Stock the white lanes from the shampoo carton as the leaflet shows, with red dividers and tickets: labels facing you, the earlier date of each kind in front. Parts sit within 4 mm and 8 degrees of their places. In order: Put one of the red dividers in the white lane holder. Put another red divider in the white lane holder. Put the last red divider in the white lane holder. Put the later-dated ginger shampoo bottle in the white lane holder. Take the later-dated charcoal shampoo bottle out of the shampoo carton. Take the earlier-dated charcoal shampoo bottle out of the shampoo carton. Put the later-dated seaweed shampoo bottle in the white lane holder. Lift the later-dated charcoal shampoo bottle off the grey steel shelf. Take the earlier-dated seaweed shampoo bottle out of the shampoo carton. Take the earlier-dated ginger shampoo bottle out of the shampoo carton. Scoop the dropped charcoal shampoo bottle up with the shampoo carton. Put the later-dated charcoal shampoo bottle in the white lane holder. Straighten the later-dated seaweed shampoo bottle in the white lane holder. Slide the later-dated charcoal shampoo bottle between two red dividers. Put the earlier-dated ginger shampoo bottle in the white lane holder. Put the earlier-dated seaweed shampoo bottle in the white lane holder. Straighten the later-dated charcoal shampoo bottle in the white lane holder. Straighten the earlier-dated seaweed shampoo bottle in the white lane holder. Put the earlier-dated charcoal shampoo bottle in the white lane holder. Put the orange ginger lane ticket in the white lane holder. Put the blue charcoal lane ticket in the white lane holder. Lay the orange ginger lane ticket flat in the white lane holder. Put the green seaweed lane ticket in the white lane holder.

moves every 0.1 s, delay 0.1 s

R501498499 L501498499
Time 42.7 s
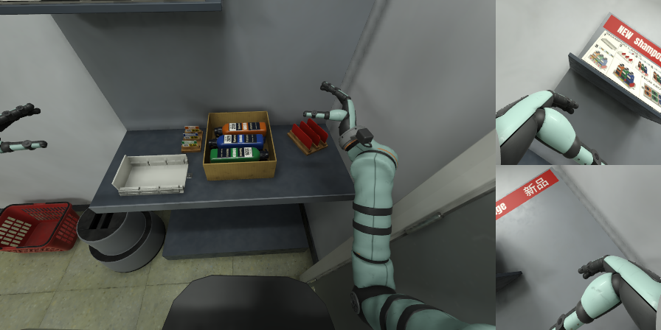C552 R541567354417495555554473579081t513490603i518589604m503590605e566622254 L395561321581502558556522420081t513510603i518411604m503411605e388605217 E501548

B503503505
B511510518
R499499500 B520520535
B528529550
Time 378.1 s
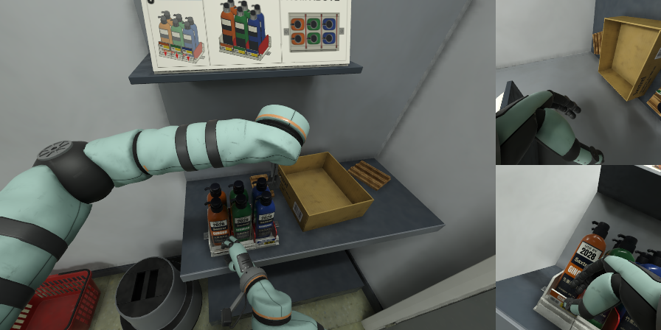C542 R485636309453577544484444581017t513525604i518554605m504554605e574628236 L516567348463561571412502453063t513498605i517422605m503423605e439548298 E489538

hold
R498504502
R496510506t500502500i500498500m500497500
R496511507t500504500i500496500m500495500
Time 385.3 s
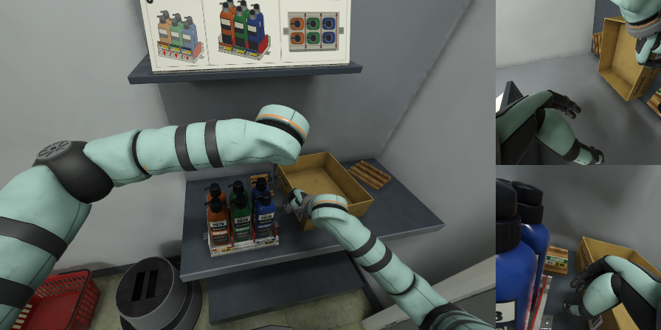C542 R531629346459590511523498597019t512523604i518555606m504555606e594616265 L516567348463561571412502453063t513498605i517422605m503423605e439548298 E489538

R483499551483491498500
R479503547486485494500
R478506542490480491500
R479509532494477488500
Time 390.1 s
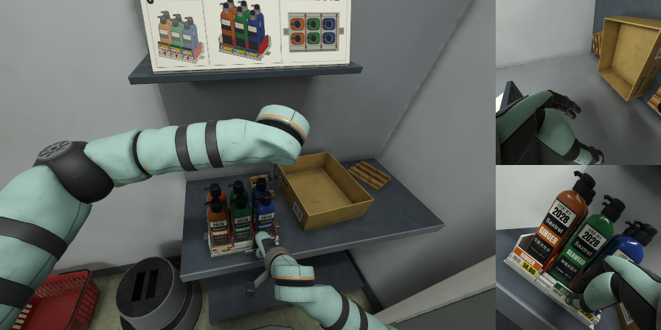C542 R505637313478594526485470594000t512532604i517541605m503543605e583625248 L516567348463561571412502453063t513498605i517422605m503423605e439548298 E489538

R487500501514498500500
R494500501508499500500
hold
hold
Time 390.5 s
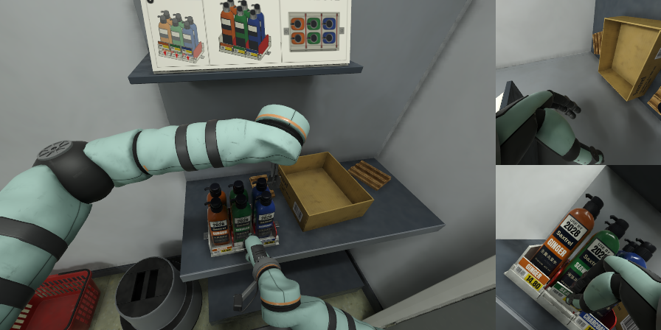C542 R499637313478588542483454587000t512532604i517541605m503543604e582625249 L516567348463561571412502453063t513498605i517422605m503423605e439548298 E489538

R499501503495502502500
R498502506490503503500
R498503506491503503500
R499505504494502501500
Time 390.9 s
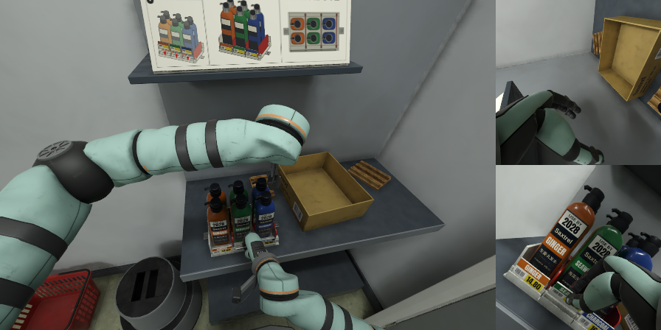C542 R499639315476591535487462591000t512532604i517541605m503543604e579626249 L516567348463561571412502453063t513498605i517422605m503423605e439548298 E489538

R499506502496501500500
R500506501499501500500
R499505502504504501500
R499504503510506501500
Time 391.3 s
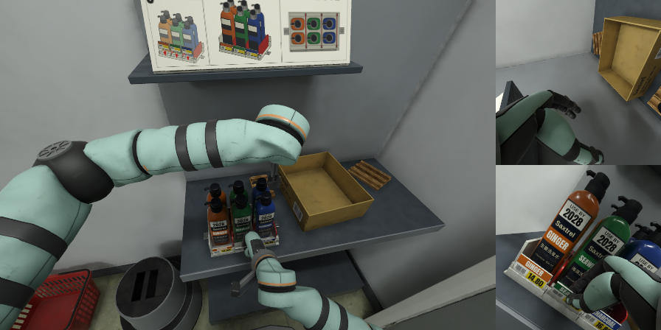C542 R499642317476592532490465593000t512532604i517541605m503543604e578627249 L516567348463561571412502453063t513498605i517422605m503423605e439548298 E489538

R498503503513506501500e498501495
R497503502514506501500
R498503502513505500500
R499503502511504500500
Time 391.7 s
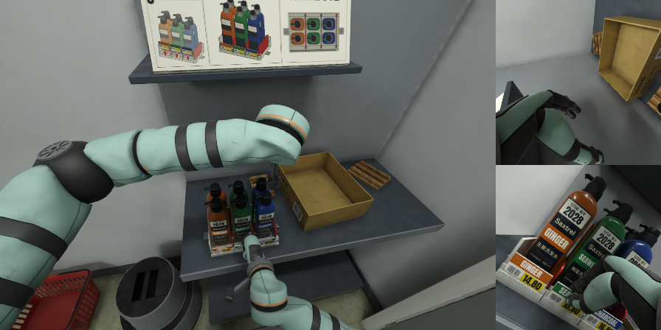C542 R498643319479584551499448585000t512531604i517542605m503543604e576627247 L516567348463561571412502453063t513498605i517422605m503423605e439548298 E489538

R498502501507502500500
hold
hold
R499500500t502509498i500495498
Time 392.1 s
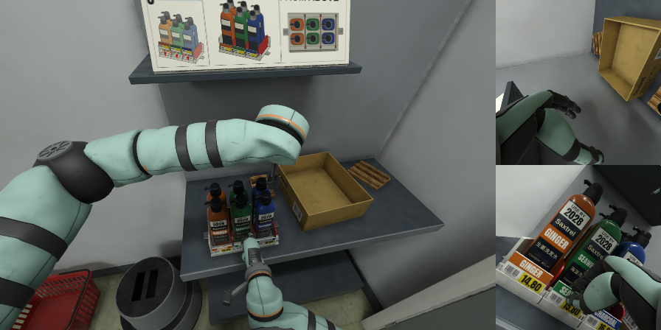C542 R498644319480579558501441581000t511531604i518544606m503544605e575628245 L516567349463561571412502453063t513498605i517422605m503423605e439548298 E489538

R500499499t501503499i500498499m500498499
R500499499t500499500i500501500m500501500
R499499499t500499500
Rt500498500i500503501m500502500
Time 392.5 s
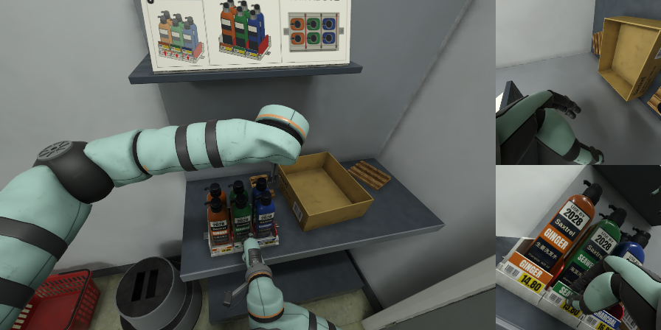C542 R498643319480579558501441581002t511530604i518544606m503544605e575628245 L516567348463561571412502453063t513498605i517422605m503423605e439548298 E489538

Rt500498500i500504501m500503500
R499499499500500501500t500495500i500510501m500506500
Rt501495500i500512500
Rt501497500i500507499
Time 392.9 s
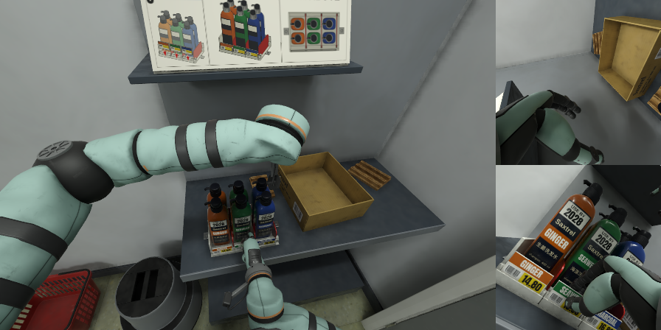C542 R498644318479579557502442581009t511526604i517548607m503549605e575628244 L516567348463561571412502453063t513498605i517422605m503423605e439548298 E489538

Rt501500500i500502498m501502500
R500497499t501503500i500499498
R501491498500500499500
R503486496i500499500e503499501
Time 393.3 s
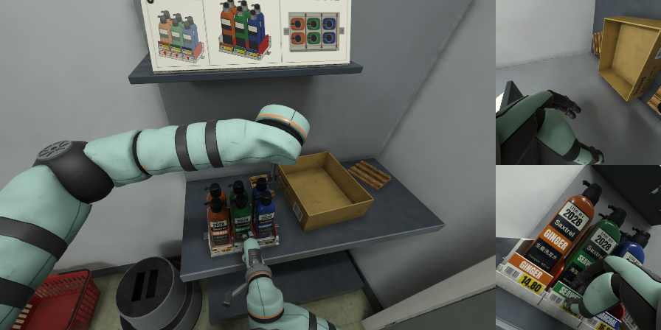C542 R498643318480579557501442581013t512526604i517552605m503551605e575628244 L516567348464561571412502453063t513498605i517422605m503423605e439548298 E489538

R509484493501500500500
R518486491t500497500i500503500m500504500
R531493492501500501500t500491500i500509500m500509500
R543499494t500486500i500513500m500513500e543483490
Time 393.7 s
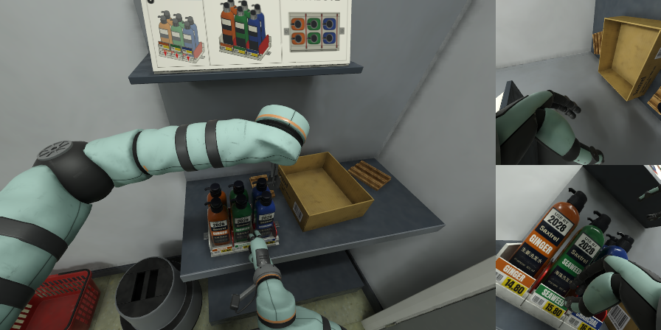C542 R505637316479579558501441581015t513526604i517553605m504553605e580627242 L516567348464561571412502453063t513498605i517422605m503423605e440548298 E489538

R550503498e548477492
R553505502m500506500e547473493
R551507503500501499500e543470494
R546507503e536471495
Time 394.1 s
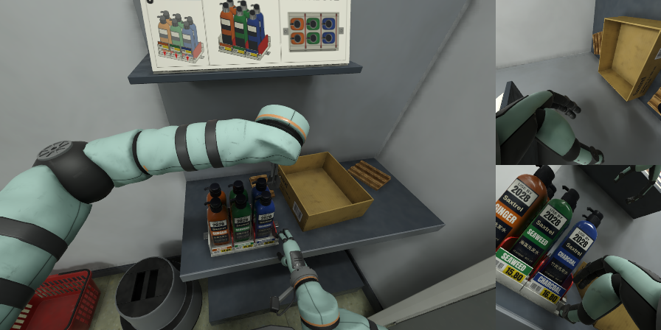C542 R527639316479579558502441581039t513514604i518565605m504565605e600617238 L516567348463561571412502453063t513498605i517422605m503423605e439548298 E489538

R535506501499500499500
R523505500
R512501500500501499500
R503499499
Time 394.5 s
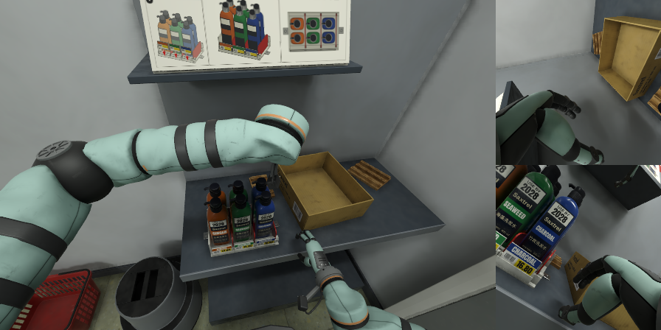C542 R541642317479579557501442581040t513513604i518565605m504565605e612606236 L516567348463561571412502453063t513498605i517422605m503423605e439548298 E489538

hold
hold
L489498501500498500500
L476497503499496499500
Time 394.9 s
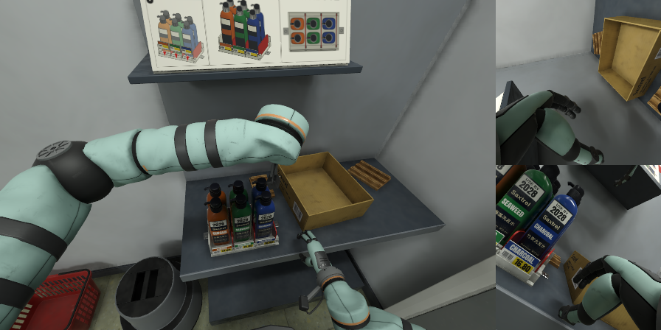C542 R541642316480579557501442581040t513513604i518565605m504565605e613606236 L515567348463561570412502453063t513498605i517422605m503423605e439548298 E489538

L462497506497495499500
L450498508496494499500e463498495
L444501508497493499500
L443502507498493500500
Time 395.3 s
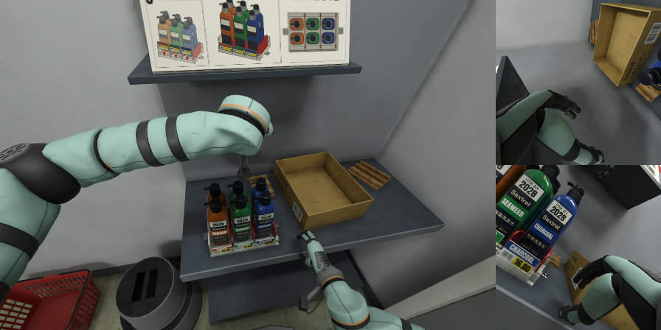C542 R541642317480579557501442581040t513513604i518565605m504565605e613606236 L497567352459564565416501445063t513499605i517422605m503423605e427548297 E489538

L443504507499493502500
L443505507499492503500
L443507507500492503500
L443507506502491503500
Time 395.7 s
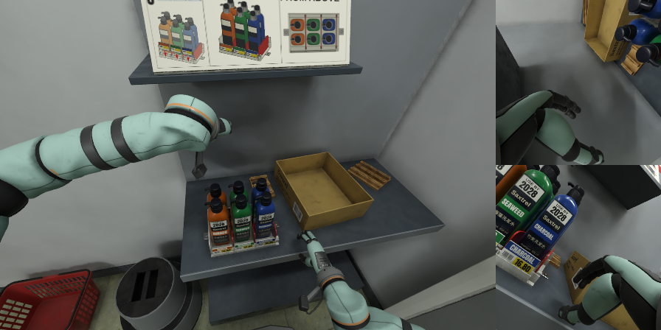C542 R541643317480579557501442581040t513513604i518565605m504565605e613606236 L472569355450564559423498437063t513499605i517422605m503423605e409550291 E489538

L443507506503490503500
L443507507503489504500
L444505508503487503500
L445502509503486502500
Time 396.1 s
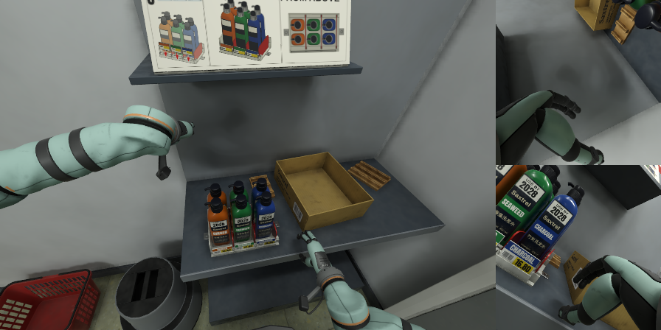C542 R542642317480579557501442581040t513513604i518565605m504565605e613606236 L446573359439559552434497425063t513499605i517422605m503423605e396553283 E489538

L449497511503485501500e488497490
L455492513502484499500
L467488512501487498500
L478487509501490497500
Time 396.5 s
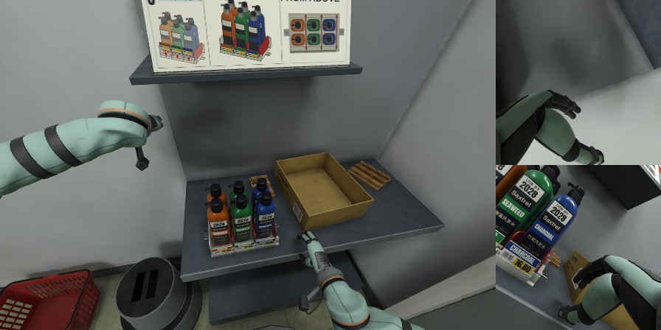C542 R542643317480579558501442581040t513513604i518565605m504565605e613606236 L424572364428558539452500412063t513499605i517422605m503423605e390552278 E489538

L485487508500492497500
L489487507500494498500
L494492503500496499500
L498496500
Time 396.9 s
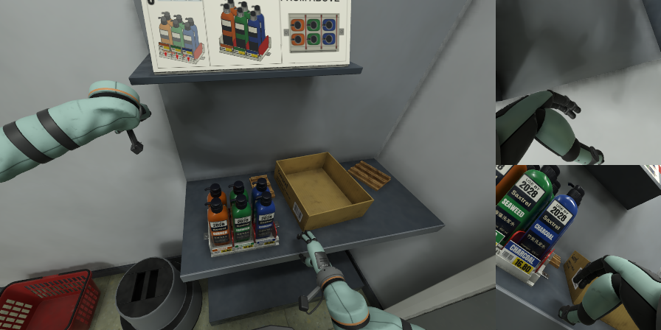C542 R542643317480579557501442581040t513513604i518565605m504565605e613606236 L418567367427561531462502407063t513499605i517422605m503423605e391550279 E489538

hold
hold
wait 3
L501499499
hold
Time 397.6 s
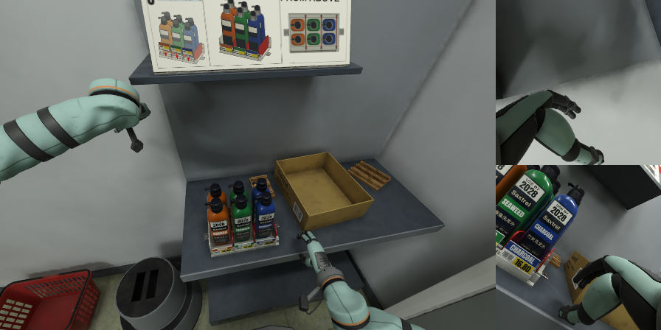C542 R542643317480579557501442581040t513513604i518565605m504565605e613606236 L418567367427561530463502407063t513499605i517422605m503423605e391549280 E489538

hold
hold
hold
hold
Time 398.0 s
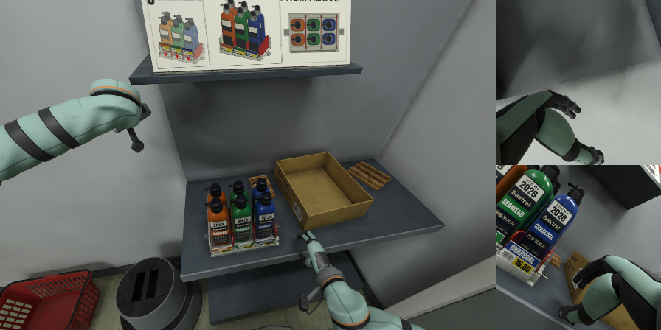C542 R542643317480579557501442581040t513513604i518565605m504565605e613606236 L418567367427561530463502407063t513499605i517422605m503423605e391549280 E489538

hold
hold
hold
hold
